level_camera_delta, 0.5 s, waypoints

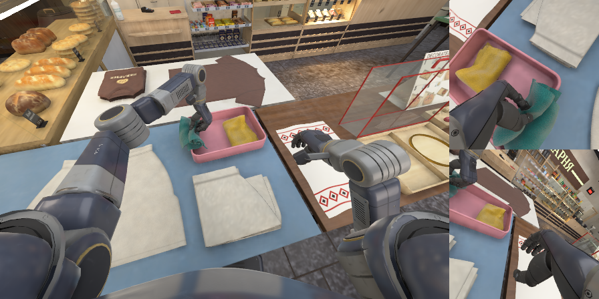R 243 414 280, 0 99 17, 0 -17 99, 45, tips 15 17 125, 21 77 125, 4 77 125, -12 77 121, -28 80 109. L -134 510 476, -57 82 -12, -82 -55 14, 4, tips 16 -29 125, 21 -47 125, 8 -49 125, -12 -46 120, -27 -50 109. Base. Head 0 54. Camera 612, 0 81 58, 100 0 0

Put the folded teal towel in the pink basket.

R500500500t500500500i500500500m500500500l501500500 L542544511508487495496t504458481i497519489m497511494r501502499l500500500
